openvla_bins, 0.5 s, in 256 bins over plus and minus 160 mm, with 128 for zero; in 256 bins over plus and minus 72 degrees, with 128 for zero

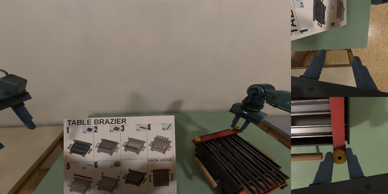R 479 159 505, 0 88 48, -44 -43 79, 25. L -326 91 241, 0 88 47, -23 46 -86, 50. Base. Camera 510, 0 -88 -48

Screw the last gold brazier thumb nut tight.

128 128 128 127 214 177 40 128 128 128 128 128 128 117 128 128 128
